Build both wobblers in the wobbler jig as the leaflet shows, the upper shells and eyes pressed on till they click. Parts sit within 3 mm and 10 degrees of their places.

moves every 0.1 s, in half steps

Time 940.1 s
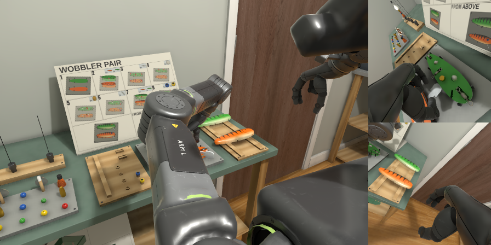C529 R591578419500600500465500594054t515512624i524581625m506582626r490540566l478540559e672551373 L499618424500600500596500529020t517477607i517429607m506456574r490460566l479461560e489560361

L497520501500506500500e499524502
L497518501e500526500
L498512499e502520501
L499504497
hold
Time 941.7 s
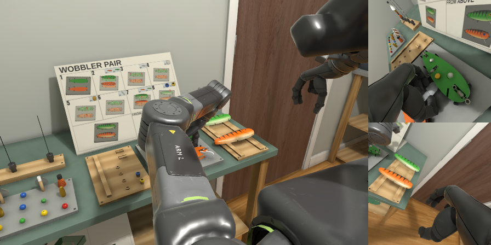C529 R591578419500600500465500594054t515512624i524581625m506582626r490540566l478540559e672551373 L498622424500600500596500527013t517473606i517435607m506456573r490460565l479461559e489565361

Lt501496499i501504499m500500497r500500497
L499498497m500500497r500500497l501499497
Lm500500497r500500497
Lm500500497r500500497
Lm500500497r500500497l500500498
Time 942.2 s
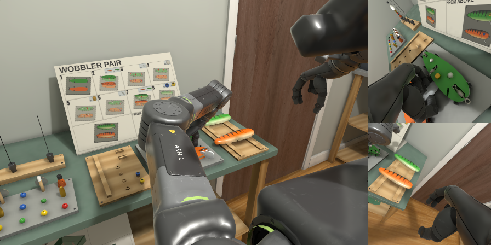C529 R591578419500600500465500594054t515512624i524581625m506582626r490540566l478540559e672551373 L498622424500600500596500527012t517472606i518435608m506456568r490460560l479460555e489564361

L499492497
L499480497m500500497r500499498l500499498
L487462494501506498500i500504499m500499498
L469446490500516500500t500497499
L443446485500522500500i500505499r499499499
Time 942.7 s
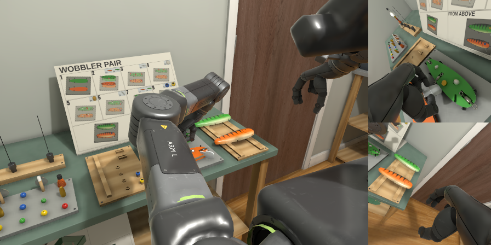C529 R591578419500600500465500594054t515512624i524581625m506582626r490540566l478540559e672551373 L496616424500600500598500522010t518471606i518437608m506455565r490459558l479459553e484560359

L415464478498528499500t500497499
L395484475498530499500t500497499i500503499r499498499e405476454
L388494475500532500500t500500501i500500501m500501510r500501508l500502507e404480445
L389498473500532500500t500497501i500503501e412488443
L408500475500526500500t500497501e428494447
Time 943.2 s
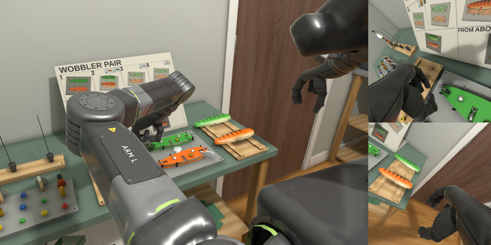C529 R591578419500600500465500594054t515512624i524581625m506582626r490540566l478540559e672551373 L467611417500600499600500493003t518467606i518442608m506457573r490460565l478461559e460554346

L451500486500514500500t500496501i500504501r500500503e464500472
Lt500496500i501505500
Lt500497500i501505500
Lt500497500i501504500
hold
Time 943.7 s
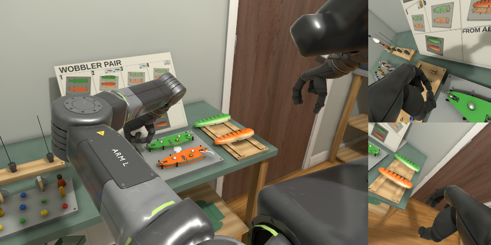C529 R591578419500600499465500594054t515512624i524581625m506582626r490540566l478540559e672551373 L464611417500600499599500489000t518462607i520448608m506456574r490460566l478461559e456554343

L501496498t500503500i499493500
L509486500500498500500t500509500i498487499
L523478502500492500500t500514500i498483499
L552480507500482500500t499512501i498487500
L579488510501474498500t499508501
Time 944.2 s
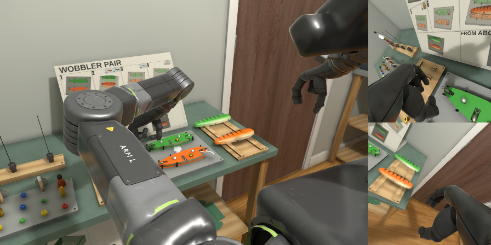C529 R591578419500600500465500594054t515512624i524581625m506582626r490540566l478540559e672551373 L472608418500600499600500497017t517475607i517431608m506456574r490460566l478461559e460553346

L594496515502468501500t499503499
L597504514502464501500t500501499e596502554
L587520512500466500500e596502545
L568532510501470498500e581516535
L536538503501478498500
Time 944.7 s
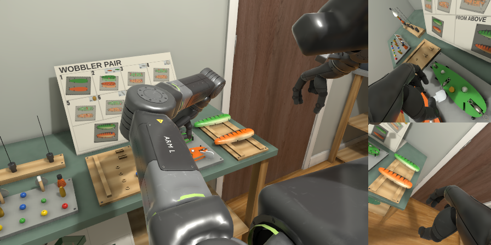C529 R591578419500600499465500594054t515512624i524581625m506582626r490540566l478540559e672551373 L493613422501600500597500526019t517477606i517429608m506456574r490460566l478461559e482555358

L511532501502486501500
L499518497
hold
hold
hold
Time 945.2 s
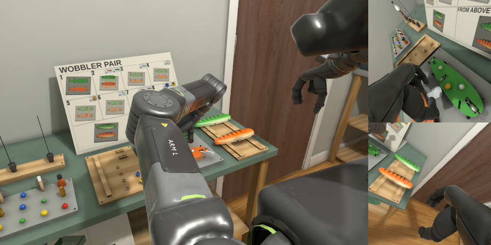C529 R591578419500600500465500594054t515512624i524581625m506582626r490540566l478540559e672551373 L494617422500600500595500530019t517477606i517429608m506456574r490460566l478461559e484559359

L499500497
L498512499
L498524499
L499526497
L499518497
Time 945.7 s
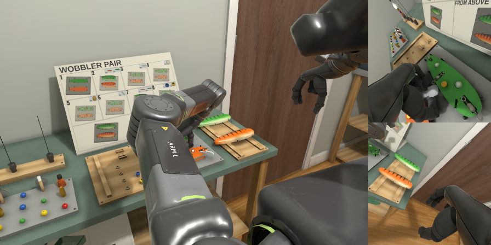C529 R591578419500600499465500594054t515512624i524581625m506582626r490540566l478540559e672551373 L494621422500600500595500530019t517477606i517429608m506456574r490460566l478461559e484561359

L499510497
hold
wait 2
Lt501495500i501505500
hold
hold
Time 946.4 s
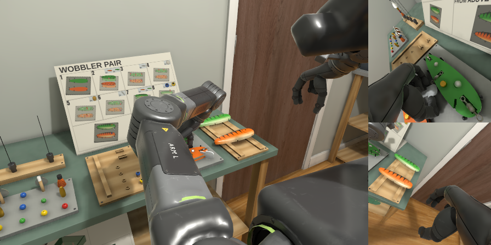C529 R591578419500600500465500594054t515512624i524581625m506582626r490540566l478540559e672551373 L494622422500600500595500530016t517475606i517432607m506456574r490460566l478461559e484562359

Lt500498500i500504501
Li500504501
Li500502500
Lt500500499m500500499r500500499
Lt500498498i501502498m500500497r500500497l501500497
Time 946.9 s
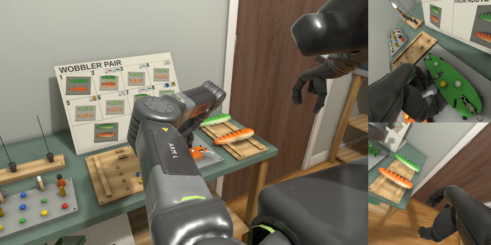C529 R591578419500600500465500594054t515512624i524581625m506582626r490540566l478540559e672551373 L494622422500600500595500530012t518472606i518435608m506456574r490460566l478461559e484562359

Lt500498499
Lt500496499i501504499m500500497r500500497
Li500505499m500500497r500500497l500500498
Lm500500497l500500498
Lm500500497r500500497l500500498
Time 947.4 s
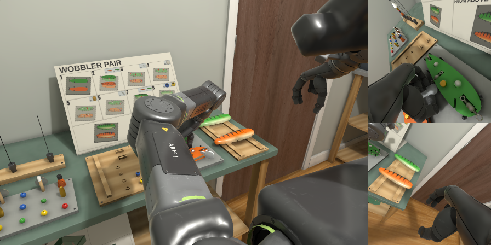C529 R591578419500600500465500594054t515512624i524581625m506582626r490540566l478540559e672551373 L494622422500600500595500530011t518472606i518435607m506456569r490460561l479461555e484562359

L499500497501498498500t500497499m500500497r500500497l501499498
L501498498501496498500
L504496502498494499500m500500497r500499498l500499498
L507496503500492500500e523514508
L507496503500490500500e521518507
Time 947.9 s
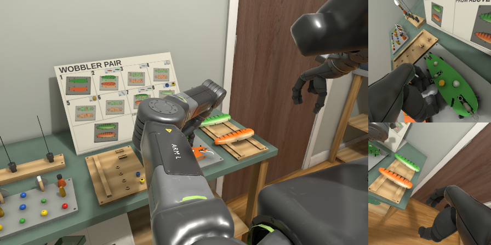C529 R591578419500600500465500594054t515512624i524581625m506582626r490540566l478540559e672551373 L495622423501600500594499535011t518472607i518435608m506456565r490459558l478459553e487563360

L504496500500492500500
L503494499500494500500t499497498m500499500r500498499l500499500
L502488501
L501486498
L499482497
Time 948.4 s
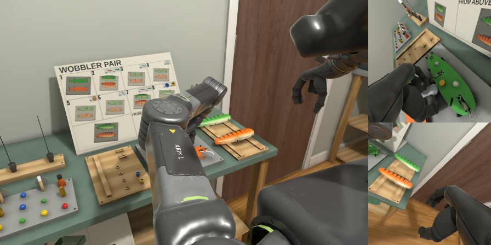C529 R591578419500600500465500594054t515512624i524581625m506582626r490540566l478540559e672551373 L496620423501600500593499538012t518472607i517435608m506455565r490457557l478459552e489564361

L497480497
L497478497
L499480497
L499480497
L499482497
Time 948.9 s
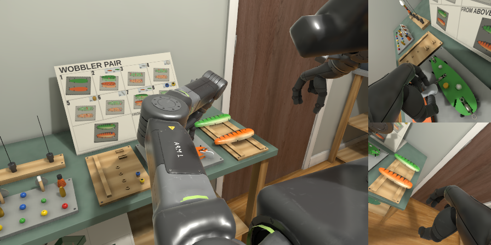C529 R591578419500600500465500594054t515512624i524581625m506582626r490540566l478540559e672551373 L496615423501600500593499538012t518472607i517435608m506455565r490457557l478459552e489562361

L499488497
hold
hold
hold
L494488495500502500500
L485480493502506501500
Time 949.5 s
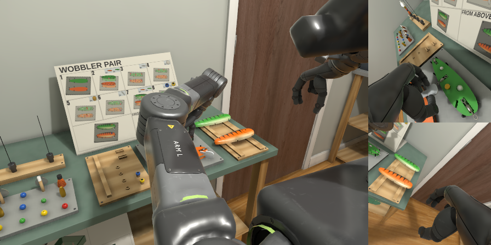C529 R591578419500600499465500594054t515512624i524581625m506582626r490540566l478540559e672551373 L495613423501600500593499537012t518472607i517435608m506455565r490457557l478459552e488561360

L467480491502512501500e467476487
L450488488503518499500e448468478
L439494485503520499500e437474473
L433496482503522499500e432484471
L432498484503522499500e436488468
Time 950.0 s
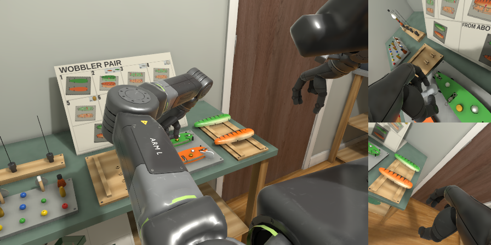C529 R591578419500600499465501594054t515512624i524581625m506582626r490540566l478540559e672551373 L481611420501600502598499521012t518472607i517435608m506455565r490457557l478459552e474554354

L432496484503524499500
L433498482502524501500
L433500482502522501500
L432500484503522499500
L432500484503522499500
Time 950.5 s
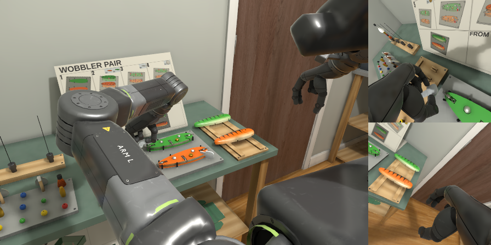C529 R591578419500600499465500594054t515512624i524581625m506582626r490540566l478540559e672551373 L464612417502600504600498500012t518472607i517435608m506455565r490457557l478459552e458553344

L432502484503524499500
L435508483503524499500
L445518485503520499500
L459528490503518499500
L477528494503514499500
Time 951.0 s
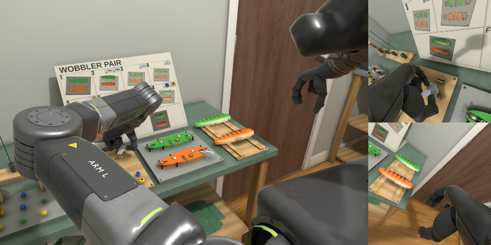C529 R591578419500600500465500594054t515512624i524581625m506582626r490540566l478540559e672551373 L450616414503600505598498481012t518472607i517435608m506455565r490457557l478459552e446555333

L491522496
L499512497500502500500
hold
L501498498
hold
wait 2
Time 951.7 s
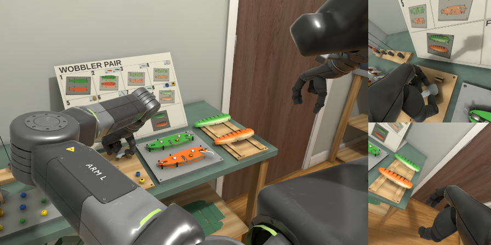C529 R591578419500600500465500594054t515512624i524581625m506582626r490540566l478540559e672551373 L449619414504600505598498479012t518472607i517435608m506455565r490457557l478459552e445557332

L499504497506504501500
L501510498510506502500
L500512496508504502500
L501508498
hold
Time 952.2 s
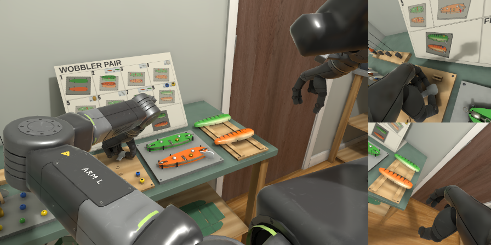C529 R590578419500600500465500594054t515512624i524581625m506582626r490540566l478540559e672551373 L450621414503599510597500476012t518472607i517435608m506455565r490457557l478459552e443558330

hold
L499500497
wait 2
Lt500499500i501503499
Lt500500501i500501500
Lt500501500i500499500
Lt500502500i500498500
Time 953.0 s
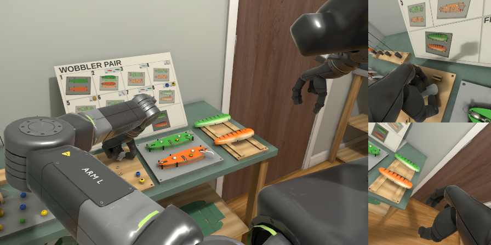C529 R591578419500600500465500594054t515512624i524581625m506582626r490540566l478540559e672551373 L450622414503599510597500476013t518472607i518435608m506455565r490457557l478459552e443558330

Lt500503500i500497500
Lt499503500i499496500
Lt499504500i499495500m500501504r500500502l500500502
Lm500501505l500500503
Lm500501507r500503504l501502505
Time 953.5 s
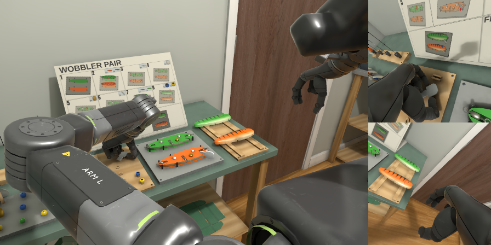C529 R591578419500600500465500594054t515512624i524581625m506582626r490540566l478540559e672551373 L450622414503599510597500476020t517477607i517429608m506456569r490458559l478459555e443558330

Lm500500505r500501504l500501503
Lm500500504
Lr500500502l500500502
Lr500500502
Lm500500501
Lr500500502
L501496498l501501501
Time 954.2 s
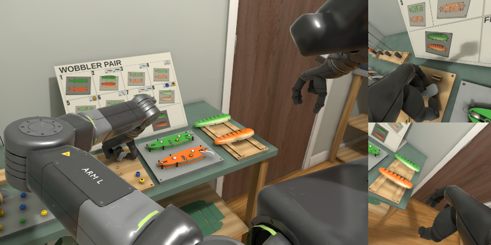C529 R591578419500600500465500594054t515512624i524581625m506582626r490540566l478540559e672551373 L450622414503599510597500476020t517478607i517429608m506456574r490459565l478460559e443558330

L501484498497500501500
L501468498495500502500r500501501
L500448500492500503500
L500436500488500501500e516466512
L500438500488500501500
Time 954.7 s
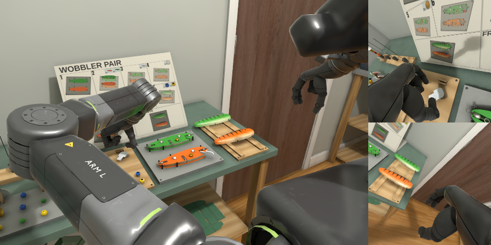C529 R591578419500600500465500594054t515512624i524581625m506582626r490540566l478540559e672551373 L450611414501600503597499476020t517478607i517429608m506456574r490460566l479461560e445554332

L500456500492500503500
L501474498
hold
L499498497
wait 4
Lt501502504i499497506
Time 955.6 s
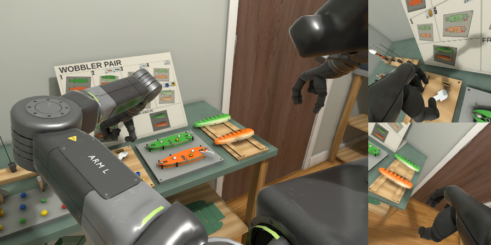C529 R591578419500600500465500594054t515512624i524581625m506582626r490540566l478540559e672551373 L450607414500600500597500476020t517478607i517429608m506456574r490460566l479461560e447551333

Lt501510513i498486514
Lt502523517i498474516
Lt498530512i500471509
Lt499524504
Lt498512500i501492499
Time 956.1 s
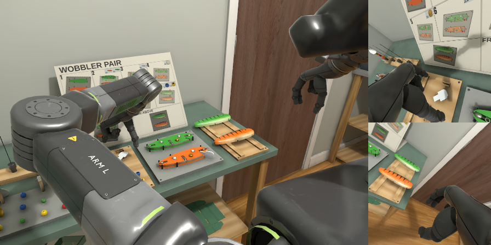C529 R591578419500600500465500594054t515512624i524581625m506582626r490540566l478540559e672551373 L450607414500600500597500476066t516507624i515396624m506456574r490460566l479461560e447551333

Lt498505499
Lt499502499
Lt499494501i500502501
L499508497501504498500t500488501i500508501
L497516497503512499500t500484501i500511501
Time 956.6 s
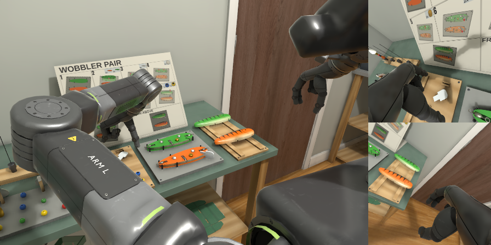C529 R591578419500600500465500594054t515512624i524581625m506582626r490540566l478540559e672551373 L450607414500600500597500476068t515509624i515396624m506456574r490460566l479461560e446551333

L495516496508528497500t500487500i500512500
L496508494513544495500t500488500i500513500
L496502494517554492500t500494500i500513500e453514434
L498502495517560488500t500494500i500507500
L497504497517562488500t500498500i500502500
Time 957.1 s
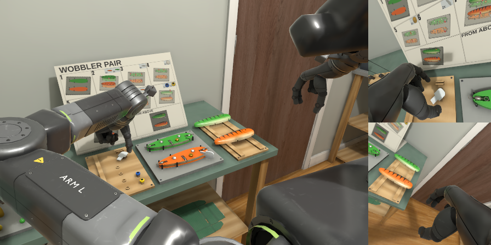C529 R591578419500600500465500594054t515512624i524581625m506582626r490540566l478540559e672551373 L449610413508599510580499440038t515490624i515417625m506456574r490460566l479461560e437555319

L495506497516562485500t500493500i500504501m500500499r500500499l500500499e467524438
L496506498512562484500t500499500i500502500m499500500r499500500l499500500
L496502498510562483500t500499500i500504500m500500499l500500499
L496504498509562480500t500502500i499500500m500500501r500500501l500500501
L493504501509562480500i500499500l501500500
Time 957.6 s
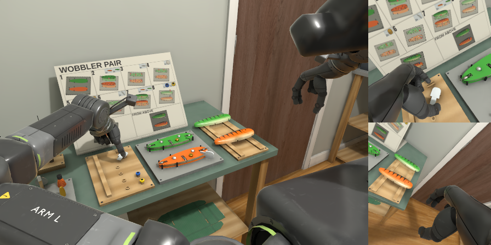C529 R590578419500600500465500594054t515512624i524581625m506582626r490540566l478540559e672551373 L449612413528596509535498406034t515487624i515420625m506456574r490460566l478461559e430562308

L494504504507562479500i500499500
L497504503505562480500
L499504502502560481500
L499504502501552483500
L502504501500538487500
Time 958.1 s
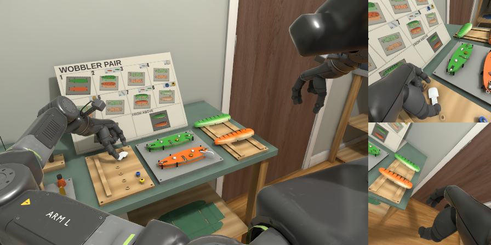C529 R590578419500600500465500594054t515512624i524581625m506582626r490540566l478540559e672551373 L449613414544590494488499401035t515487624i515419625m506456575r490460566l479461559e434572318

L503506499499524493500
L501504498499512497500
hold
hold
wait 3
L503496499
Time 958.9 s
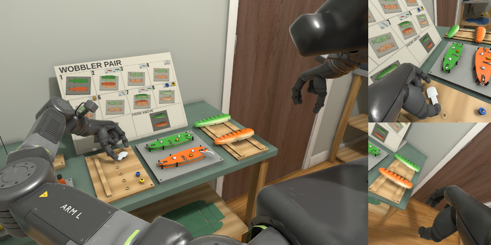C529 R590578419500600500465500594054t515512624i524581625m506582626r490540566l478540559e672551373 L449614414547587486472500404035t515487624i515419625m506456575r490460566l479461559e437574323

hold
hold
hold
L501508498
L502518496500502500500
L502522496
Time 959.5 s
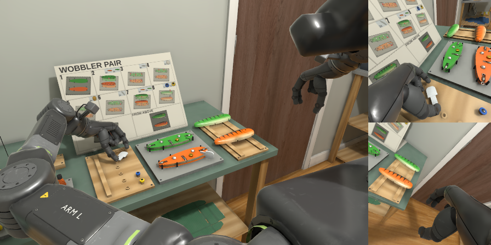C529 R590578419500600500465500594054t515512624i524581625m506582626r490540566l478540559e672551373 L449616414547587486472500404035t515487624i515419625m506456575r490460566l479461559e438575323

L501516498
L501508498
hold
hold
Lt500495500i500505500
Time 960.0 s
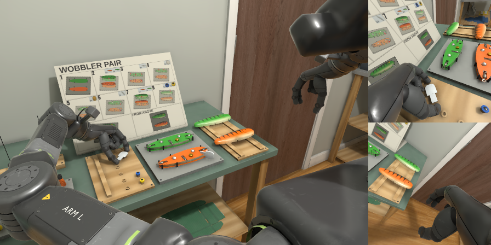C529 R590578419500600500465500594054t515512624i524581625m506582626r490540566l478540559e672551373 L449619413547587486472500404035t515487624i515419625m506456575r490460566l479461559e438576323

hold
Li500505500
Lt499495500i500505500
Li500505500
Lt499496500i500505500
Lt499497500i500502500m500500499r500500499
Lt499496499i500503499m500500497r500500498l500500498
Lt499494499i500505499r500500497
Lm500500497r500500497l500500497
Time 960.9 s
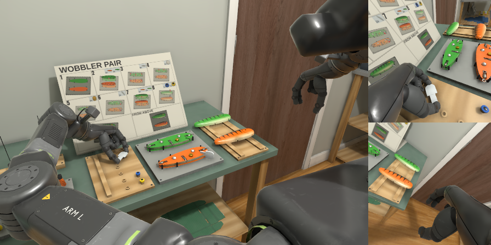C529 R590578419500600500465500594054t515512624i524581625m506582626r490540566l478540559e672551373 L449619413547587486472500404027t516483624i515426625m506456572r490460564l479461558e438576323

Lm500500497r500500497
hold
L499500497t500494500m500500498r500499498l500499499
L499498497
L499486497
L501474498501500503500e496482498
L503474499505506513500e496476498
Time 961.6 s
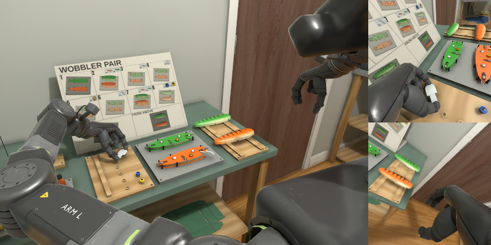C529 R590578419500600500465500594054t515512624i524581625m506582626r490540566l478540559e672551373 L449616413546588486471500404026t516482625i515426625m506456569r490459561l478460555e437575323

L505482498509514524500e498478495
L506486496512518530500
L506488496513518533500
L506490496515518534500
L506488496517520534500
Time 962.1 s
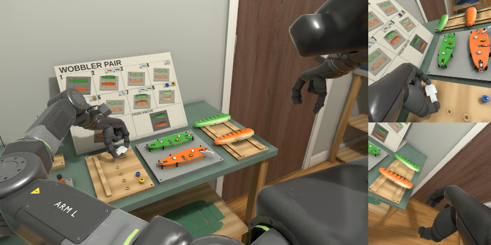C529 R590578419500600500465500594054t515512624i524581625m506582626r490540566l478540559e672551373 L449614413517598492456500410026t516482625i515426625m506456569r490459561l478460555e436570320

L505490494520520538500
L507490494523520537500
L507490494524522538500
L507490494524524538500
L506492492527524537500e487490467
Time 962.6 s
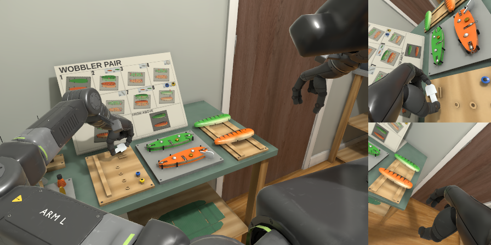C529 R590578419500600500465500594054t515512624i524581625m506582626r490540566l478540559e672551373 L450611413483598513439500421026t516482625i515426625m506456569r490459561l478460555e432567313

L505496489531524537500
L504502486536526537500
L503508488538526537500
L502514490540528536500
L504516491541528535500
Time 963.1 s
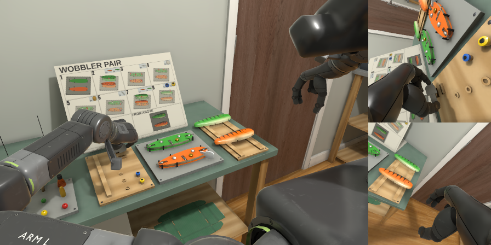C529 R590578419500600500465500594054t515512624i524581625m506582626r490540566l478540559e672551373 L449613412461577550422501438026t516482625i515426625m506456569r490459561l478460555e428569301

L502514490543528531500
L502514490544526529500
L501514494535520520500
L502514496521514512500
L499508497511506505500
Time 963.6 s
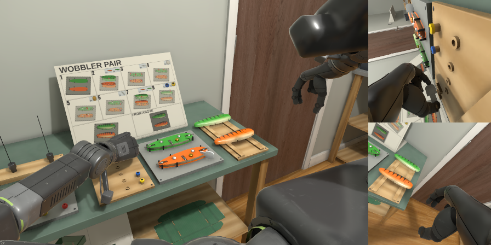C529 R590578419500600500465500594054t515512624i524581625m506582626r490540566l478540559e672551373 L450615412460552576412500453026t516482625i515426625m506456569r490459561l478460555e427575292

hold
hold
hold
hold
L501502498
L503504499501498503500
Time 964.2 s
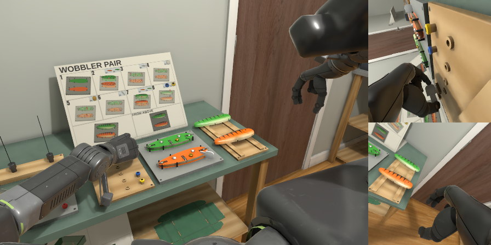C529 R590578419500600500465500594054t515512624i524581625m506582626r490540566l478540559e672551373 L450616412460550577412501453026t516482625i515426625m506456569r490459561l478460555e427576291

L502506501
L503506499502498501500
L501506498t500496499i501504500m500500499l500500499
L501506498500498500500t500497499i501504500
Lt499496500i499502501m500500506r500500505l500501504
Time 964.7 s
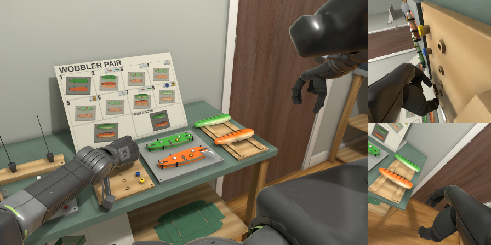C529 R590578419500600500465500594054t515512624i524581625m506582626r490540566l478540559e672551373 L450618412458549576413500451017t516476624i516432625m506456568r490459561l478460555e427578292

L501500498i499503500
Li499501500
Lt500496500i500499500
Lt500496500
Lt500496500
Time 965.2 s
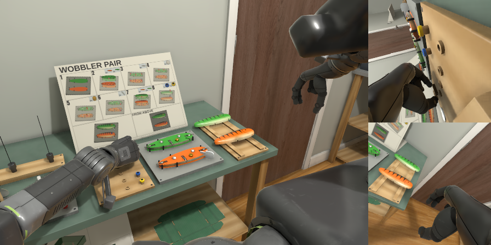C529 R590578419500600500465500594054t515512624i524581625m506582626r490540566l478540559e672551373 L450618412458549576413500451012t515471624i515432625m506456574r490459566l478461559e427579292

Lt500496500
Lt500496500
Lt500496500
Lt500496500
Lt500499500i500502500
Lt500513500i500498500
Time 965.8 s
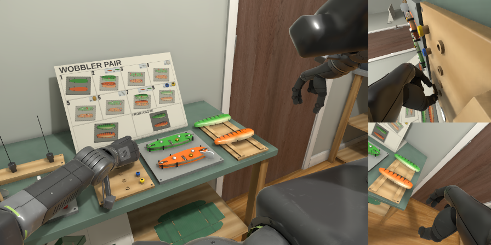C529 R590578419500600500465500594054t515512624i524581625m506582626r490540566l478540559e672551373 L450618412458549576413500451007t515466624i515432626m506456574r490459566l478461559e427579292

Lt500522499i500492500
Lt500523500i500487500
Lt500513500
Lt500504500
hold
